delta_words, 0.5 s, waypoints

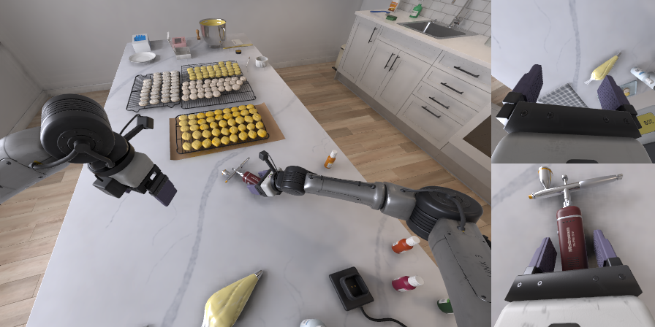R 45 592 404, -60 67 43, 58 0 81, 64. L -204 340 215, 14 99 6, 93 -11 -35, 94. Camera 618, 0 77 64, 100 0 0

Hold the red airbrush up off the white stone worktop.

R close 49 L right 0
